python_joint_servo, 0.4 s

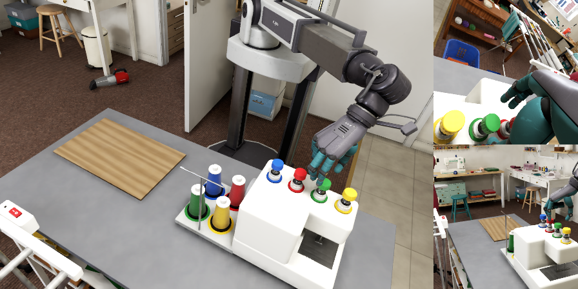R joints -47 96 222 -35 -84 73, 630 485 302, 1 0 -100, 91 -42 1, 54, tips 15 12 121, 24 81 123, 5 81 123, -9 30 74, -18 31 65. Torso joints 694. Base. Camera 1201 523 798, -65 -39 -65, -56 82 6
arm.servo_j([-0.829, 1.668, 0.222, -0.617, -1.460, 1.274])
arm.gripper.move(0.054)
arm.move_thumb(0.015, 0.012, 0.121)
arm.move_index(0.024, 0.081, 0.123)
arm.move_middle(0.005, 0.081, 0.123)
arm.move_ring(-0.009, 0.030, 0.074)
arm.move_little(-0.018, 0.031, 0.065)
torso.move(0.694)
base.move(0.000, 0.000, 0.000)

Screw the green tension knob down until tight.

arm.servo_j([-0.821, 1.749, 0.172, -0.572, -1.428, 1.082])
arm.gripper.move(0.086)
arm.move_thumb(0.015, -0.005, 0.122)
arm.move_index(0.024, 0.097, 0.121)
arm.move_middle(0.006, 0.099, 0.123)
arm.move_ring(-0.009, 0.032, 0.078)
arm.move_little(-0.018, 0.032, 0.070)
